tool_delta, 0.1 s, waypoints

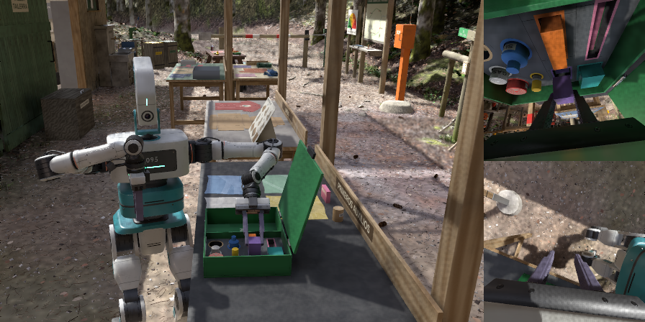R -367 706 1447, -1 100 0, -33 0 94, 51. L 49 800 1415, 4 64 -77, 100 0 5, 43. Base. Camera 903, 0 33 94, 100 -1 0

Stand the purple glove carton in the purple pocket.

R500500500500499501500 L511500513499500500498 B500500500
